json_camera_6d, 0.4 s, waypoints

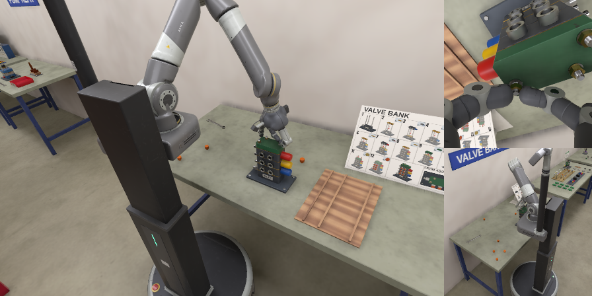R 240 -26 1090, 31 69 65, -42 -52 75, 6, tips 0 -18 158, 30 101 173, 0 11 161, -30 96 176. Base. Camera 860, -12 -80 -59
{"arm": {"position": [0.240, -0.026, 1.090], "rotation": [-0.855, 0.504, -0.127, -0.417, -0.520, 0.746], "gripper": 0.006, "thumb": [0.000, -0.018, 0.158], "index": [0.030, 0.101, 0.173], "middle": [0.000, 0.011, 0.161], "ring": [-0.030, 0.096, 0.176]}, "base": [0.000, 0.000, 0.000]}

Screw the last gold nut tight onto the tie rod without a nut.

{"arm": {"position": [0.239, -0.025, 1.091], "rotation": [-0.888, 0.456, -0.060, -0.331, -0.545, 0.770], "gripper": 0.000, "thumb": [0.000, -0.013, 0.155], "index": [0.030, 0.095, 0.176], "middle": [0.000, 0.004, 0.156], "ring": [-0.030, 0.095, 0.177]}, "base": [0.000, 0.000, 0.000]}
